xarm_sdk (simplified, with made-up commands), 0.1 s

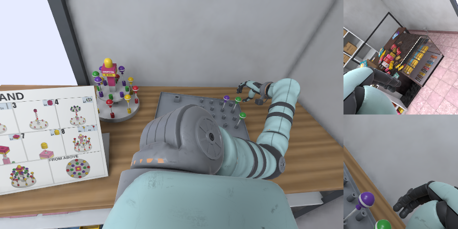R -260 -724 120, 15 -31 -94, 38 -86 35, 34, tips 13 16 104, 20 62 105, 5 63 105. L 413 293 457, 1 0 -100, -100 0 -1, 81, tips 13 10 103, 18 -89 104, 3 -90 105. Base. Head -85 44. Camera 40 -82 564, 1 -72 -69, -99 -9 8
right.set_servo_cartesian([-260.1, -724.4, 120.0, 159.7, -0.5, 24.4])
right.set_gripper_position(358)
right.move_thumb(12.6, 15.9, 104.3)
right.move_index(20.0, 62.3, 105.5)
right.move_middle(4.9, 62.5, 105.4)
left.set_servo_cartesian([413.0, 292.6, 456.6, -179.6, 0.0, -90.0])
left.set_gripper_position(850)
left.move_thumb(12.7, 10.3, 103.3)
left.move_index(17.8, -89.0, 104.3)
left.move_middle(3.5, -89.5, 105.2)
base.move(0.0, 0.0, 0.0)
head.move(-84.8, 43.6)

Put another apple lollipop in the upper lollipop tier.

right.set_servo_cartesian([-260.6, -727.0, 114.5, 159.8, -0.1, 23.9])
right.move_thumb(12.7, 15.7, 104.3)
right.move_index(20.0, 61.5, 105.4)
right.move_middle(4.9, 62.6, 105.4)
left.set_servo_cartesian([413.5, 292.4, 456.6, -179.7, 0.0, -90.0])
